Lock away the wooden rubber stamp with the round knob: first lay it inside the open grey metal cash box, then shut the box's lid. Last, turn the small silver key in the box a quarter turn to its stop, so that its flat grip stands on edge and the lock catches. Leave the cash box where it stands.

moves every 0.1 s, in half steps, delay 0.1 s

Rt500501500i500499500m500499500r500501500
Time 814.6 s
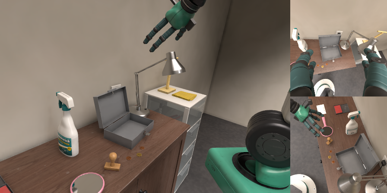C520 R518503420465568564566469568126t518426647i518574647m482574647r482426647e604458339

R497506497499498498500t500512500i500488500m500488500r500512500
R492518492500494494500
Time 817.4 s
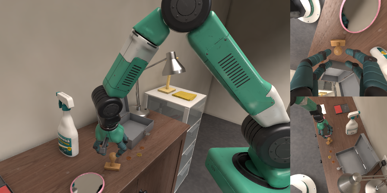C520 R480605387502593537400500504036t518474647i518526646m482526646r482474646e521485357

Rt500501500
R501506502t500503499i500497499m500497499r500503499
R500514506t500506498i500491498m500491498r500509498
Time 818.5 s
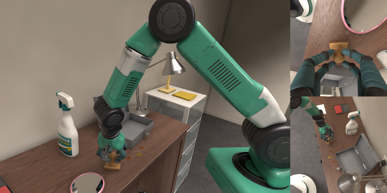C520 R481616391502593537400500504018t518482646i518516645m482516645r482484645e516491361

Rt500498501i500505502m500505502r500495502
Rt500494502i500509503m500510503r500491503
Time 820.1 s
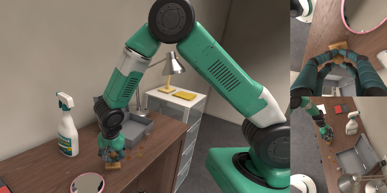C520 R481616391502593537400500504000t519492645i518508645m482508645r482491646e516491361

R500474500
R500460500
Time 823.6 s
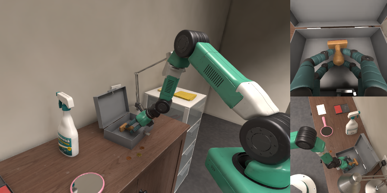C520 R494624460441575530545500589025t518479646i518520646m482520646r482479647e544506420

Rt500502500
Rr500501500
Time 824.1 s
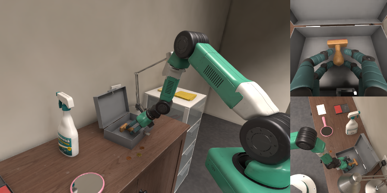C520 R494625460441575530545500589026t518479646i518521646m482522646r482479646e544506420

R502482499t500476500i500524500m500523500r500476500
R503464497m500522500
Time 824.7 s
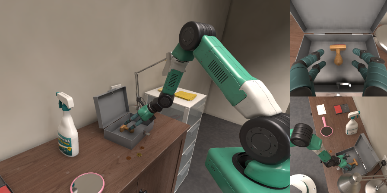C520 R495613460440574530542497591073t518455646i518545647m482545646r482455646e547498416

R473388513539450488500
R457396522547438483500
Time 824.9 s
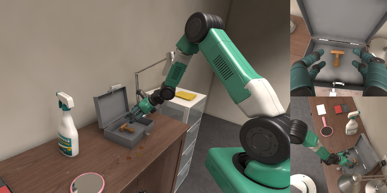C520 R493602461438572530529486594074t518455646i518545647m482545646r482455646e550491412

R445402529554432480500
R436418533560432477500
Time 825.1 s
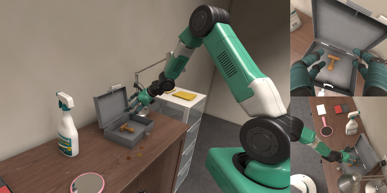C520 R489591463436571528508469595074t518455646i518545647m482545646r482455646e552486408

R428430536561432475500
R421446539562434472500
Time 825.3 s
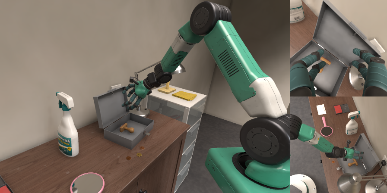C520 R483584466435571528484451586074t518455646i518545647m482545646r482455646e552484406

R415460541562438472500
R421478539555446475500
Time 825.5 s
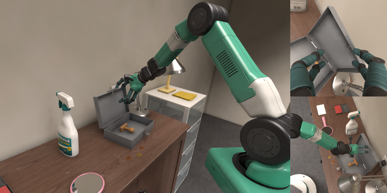C520 R475579470436571528461438568074t518455646i518545647m482545646r482455646e550485405

R429492533545456479500
R447498528533470484500
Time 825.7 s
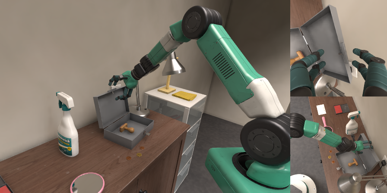C520 R466577475437571530443431543074t518455646i518545647m482545646r482455646e544490406

R462502518520482492500
R482502508510492498500
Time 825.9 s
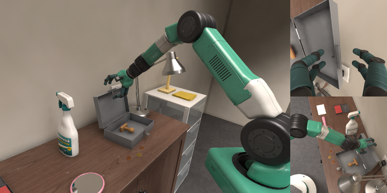C520 R462577476437571531438430535074t518455646i518545647m482545646r482455646e543492407

hold
R500500500
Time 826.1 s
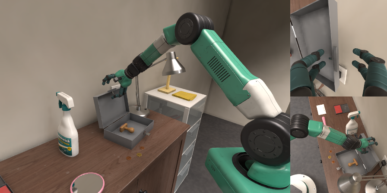C520 R461577477437571532437429532074t518455646i518545647m482545646r482455646e541493407

hold
hold
R501508502
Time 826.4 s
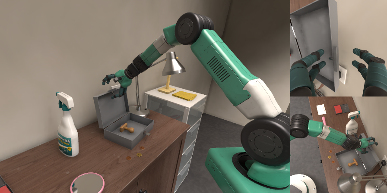C520 R461577477437570532437429532074t518455646i518545647m482545646r482455646e541493407

R499518503
R499536503
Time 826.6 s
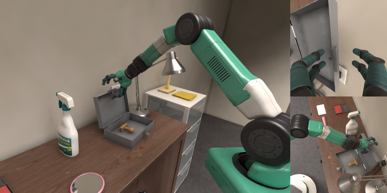C520 R461578477436570532437429532074t518455646i518545647m482545646r482455646e541493407

R496548502
R498556501
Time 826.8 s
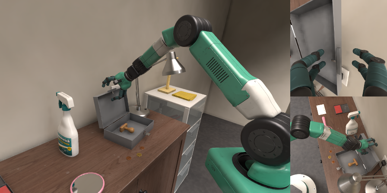C520 R460581477436570532437429532074t518455646i518545647m482545646r482455646e540495408

R502552499
R508534494
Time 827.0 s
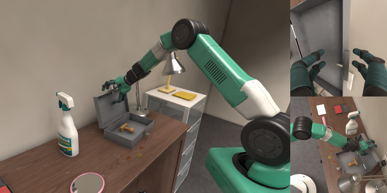C520 R460587477437570532437429532074t518455646i518545647m482545646r482455646e539498410

R520516490501500502500
R534494484503500503500
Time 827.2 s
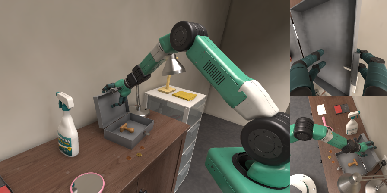C520 R461590477436570532437429532074t518455646i518545647m482545646r482455646e538499411

R547482478504500505500
R559474469
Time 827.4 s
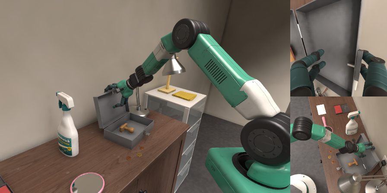C520 R465589475436569533438428531074t518455646i518545647m482545646r482455646e540497410

R568472465
R574474463499500498500
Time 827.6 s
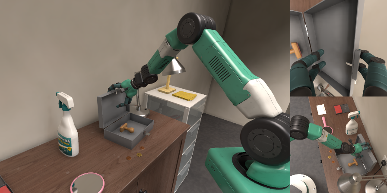C520 R470587472435568533439427530074t518455646i518546647m482546646r482455646e543493408

R577480462496500495500i500499500
R576496460496500495500m500499500
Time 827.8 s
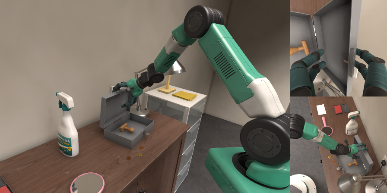C520 R478584469435569533439427531074t518455646i518546647m482545646r482455646e548487406

R576512460
R575530461
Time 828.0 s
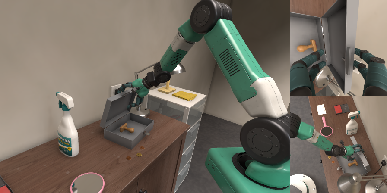C520 R487584464436570532437429532074t518455646i518545647m482545646r482455646e553482403

R574540463501500502500
R568546465503500507500
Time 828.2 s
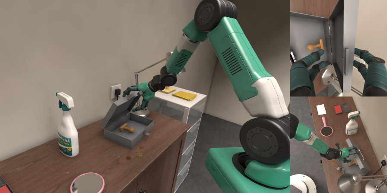C520 R493587461436570532438429532074t518455646i518545647m482545646r482455646e555481403

R561546469506500510500
R552546474508500514500
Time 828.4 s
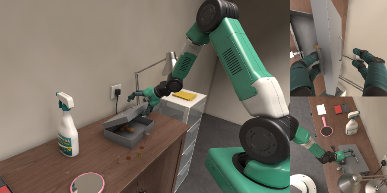C520 R499591457434568533440426531076t518453646i518545647m482545646r482455646e557482405

R545544477509500516500
R536542483508500514500t500502500r500501500
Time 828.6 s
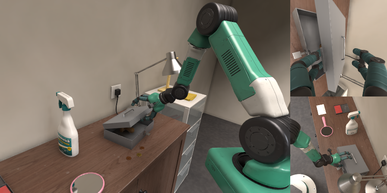C520 R504596455431564535443423529075t518454646i518545647m482545646r482454646e558484409

R529538486507500512500
R521538489505500511500t500503500
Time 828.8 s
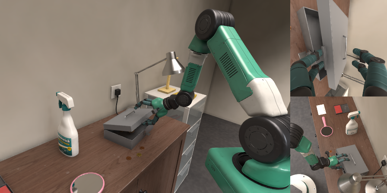C520 R507600453428559537447419527075t518454646i518545647m482545646r482454646e559488413

R515536494504500509500r500502500
R511534495503498507500
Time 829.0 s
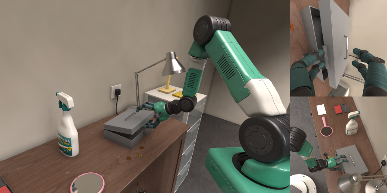C520 R509604452426555538451417525075t518454646i518545647m482545646r482454646e560494419

R507530495
R505528496501500502500r500502500
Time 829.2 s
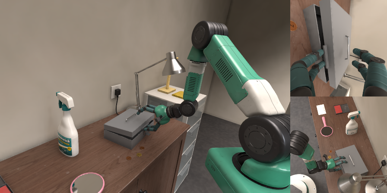C520 R510607452425554538452416524074t518454646i518545647m482545646r482454647e560498422

R501522497t500503500r500503500
R500516500501500502500
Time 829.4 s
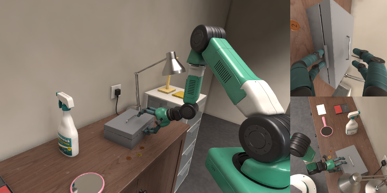C520 R511609452425554538452416524074t518454646i518545647m482545646r482454647e560499423

R500510500
Rr500501500
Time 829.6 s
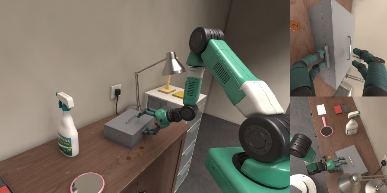C520 R510610452424553538453415524073t518456646i518545647m482545646r482456646e559501424

Rt500499500r500499500
Rt500498500
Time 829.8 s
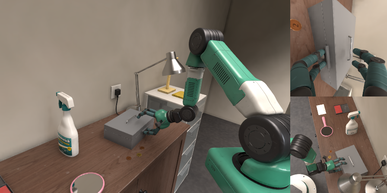C520 R510611452424553538453415524072t518457646i518545647m482545646r482456646e559502425

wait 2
R506500498
R515498494498500501500
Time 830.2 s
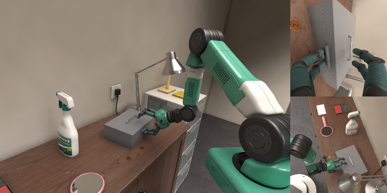C520 R510611452424553538453415524073t518455646i518545647m482545646r482456646e559502425

R525498487493504503500
R533498484483510507500t500506500i500494500m500494500r500506500
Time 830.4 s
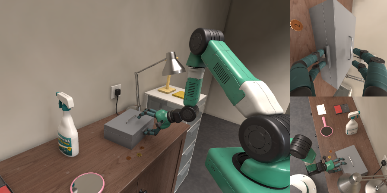C520 R512611451424553538453415524074t518455646i518545647m482545646r482456646e560502425

R532500483467516514500t500512500i500488500m500488500r500512500
R529502486453524522500t500512500i500488500m500488500r500512500
